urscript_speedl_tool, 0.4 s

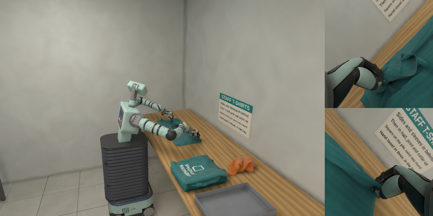R 315 922 1893, 27 96 8, 92 -28 28, 0, tips 15 35 103, 20 48 105, 3 48 105. L 94 891 2330, 27 96 8, -92 28 -28, 0, tips 14 -37 102, 20 -47 105, 4 -45 103. Base. Camera 960, 0 31 95, 100 1 0

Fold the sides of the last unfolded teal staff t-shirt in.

speedl(in_tool([0.000, -0.007, 0.005, 0.00, 0.00, 0.00]), a=5) # right
rq_move(255) # right
set_thumb([0.000, 0.000, 0.000]) # right
set_index([0.000, 0.000, 0.000]) # right
set_middle([0.000, 0.000, 0.000]) # right
speedl(in_tool([-0.001, 0.015, 0.014, 0.01, 0.00, 0.00]), a=5) # left
rq_move(255) # left
set_thumb([0.000, 0.000, 0.000]) # left
set_index([0.000, 0.000, 0.000]) # left
set_middle([0.000, 0.000, 0.000]) # left
set_base([0.000, 0.000, 0.000])
